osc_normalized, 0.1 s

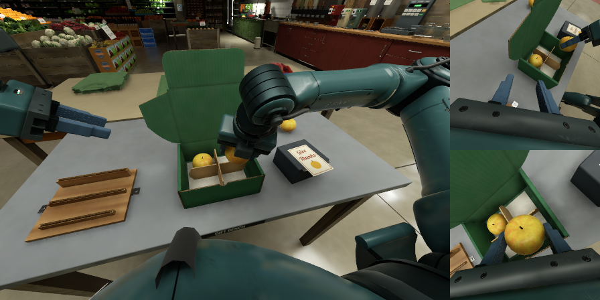R 379 -114 140, 43 1 -90, -36 -91 -18, 68. L 425 179 235, 32 -67 -67, -90 -43 0, 44. Base. Head -13 43. Camera 110 -18 415, 71 -16 -69, -22 -98 0

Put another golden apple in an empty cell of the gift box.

[0.038, -0.003, -0.019, 0.000, 0.000, 0.000, -0.14, 0.000, 0.000, 0.000, 0.000, 0.000, 0.000, 0.20, 0.000, 0.000, 0.000, 0.000, 0.000]
